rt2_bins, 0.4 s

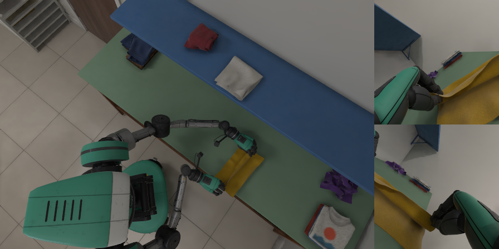R 578 -12 46, 54 -39 -74, 60 -44 67, 0, tips 13 42 124, 20 48 125, 4 47 125, -13 47 121, -28 49 109. L 762 131 41, 44 -49 -75, -50 56 -66, 0, tips 14 -41 125, 20 -50 125, 4 -50 127, -13 -47 122, -28 -49 109. Base. Camera 400 23 1219, 4 27 -96, 99 -16 0

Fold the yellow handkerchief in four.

0 114 143 121 131 131 128 255 128 128 128 128 128 128 128 128 128 128 128 128 128 128 128 115 140 122 131 130 129 255 128 128 128 128 128 128 128 128 128 128 128 128 128 128 128 128 128 128
